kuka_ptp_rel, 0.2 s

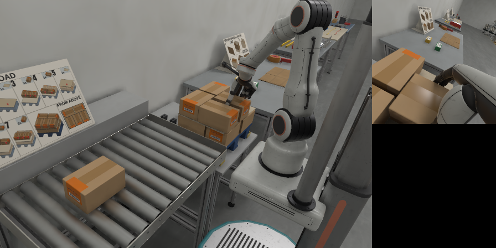R joints 39 6 130 -68 24 104, 447 -369 179, 25 4 -97, 1 -100 -3, 119, tips 22 -2 177, 34 138 178, 9 138 178, -14 61 79, -31 60 72. Torso joints 505. Base. Camera -65 935 816, 45 -73 -51, -82 -56 9

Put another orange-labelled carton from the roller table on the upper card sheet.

PTP_REL {A1 2.70, A2 0.31, A3 -2.84, A4 18.93, A5 -0.14, A6 -20.98}
GRIP(136.0)
SET_thumb({thumb_x 0.2, thumb_y -12.0, thumb_z -0.5})
SET_index({index_x -0.9, index_y 3.1, index_z 1.1})
SET_middle({middle_x 0.0, middle_y 9.1, middle_z 0.1})
SET_ring({ring_x 0.2, ring_y -2.4, ring_z 5.4})
SET_little({little_x -0.5, little_y -1.9, little_z 3.9})
